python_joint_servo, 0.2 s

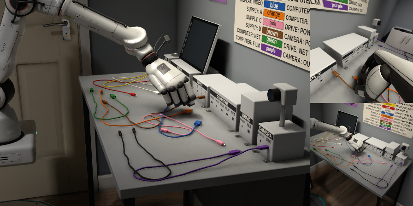R joints 13 16 101 -51 37 88, 727 -199 832, 39 13 -91, 31 -95 -1, 7, tips 25 46 155, 25 87 157, 9 61 105, -14 57 93, -30 55 84. Torso joints 289. Base. Camera 263 -1632 1327, 23 92 -31, 97 -24 -1
arm.servo_j([0.218, 0.275, 1.754, -0.887, 0.643, 1.535])
arm.gripper.move(0.007)
arm.move_thumb(0.025, 0.046, 0.155)
arm.move_index(0.025, 0.087, 0.157)
arm.move_middle(0.009, 0.061, 0.105)
arm.move_ring(-0.014, 0.057, 0.093)
arm.move_little(-0.030, 0.055, 0.084)
torso.move(0.289)
base.move(0.000, 0.000, 0.000)

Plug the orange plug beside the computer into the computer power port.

arm.servo_j([0.200, 0.331, 1.724, -0.922, 0.652, 1.607])
arm.move_thumb(0.024, 0.046, 0.154)
arm.move_index(0.024, 0.088, 0.156)
arm.move_middle(0.009, 0.061, 0.106)
arm.move_ring(-0.014, 0.058, 0.093)
